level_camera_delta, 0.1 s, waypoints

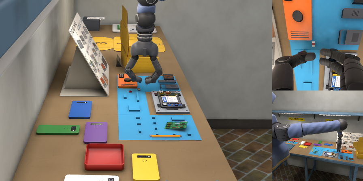R 45 580 1764, 0 100 0, 100 0 0, 11, tips 0 -17 158, 15 16 160, -15 16 160. Base. Camera 622, 1 33 94, 100 -3 0

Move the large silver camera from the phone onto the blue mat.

R548496474500483500501t500500501i500500500m500500500 B500500501
